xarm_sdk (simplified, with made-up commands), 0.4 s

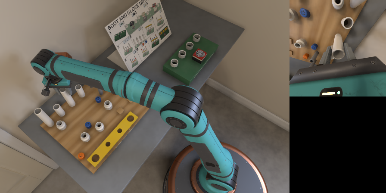R 797 428 134, 0 0 -100, 60 80 0, 40. Base. Camera 156 432 989, 40 -30 -87, -60 -80 0
arm.set_servo_cartesian([796.7, 428.3, 133.8, -179.9, -0.2, 143.0])
arm.set_gripper_position(310)
base.move(0.0, 0.0, 0.0)

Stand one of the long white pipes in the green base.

arm.set_servo_cartesian([796.3, 428.0, 142.1, -179.7, -0.2, 143.0])
arm.set_gripper_position(173)
base.move(0.0, -0.2, 0.0)
